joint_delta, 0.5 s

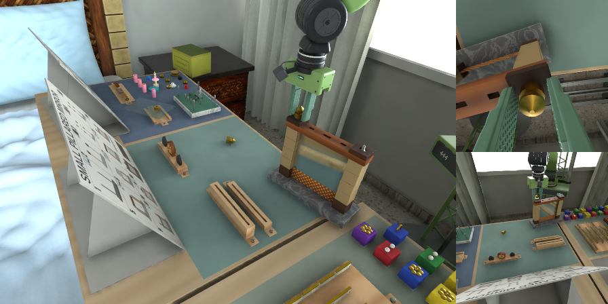R joints -2 25 115 0 40 145, 728 20 211, 0 0 -100, 59 -80 0, 32. Torso joints 573. Base. Camera 957 686 585, -6 -80 -59, -100 4 4

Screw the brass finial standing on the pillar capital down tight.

R500500500501500030500 B500500500
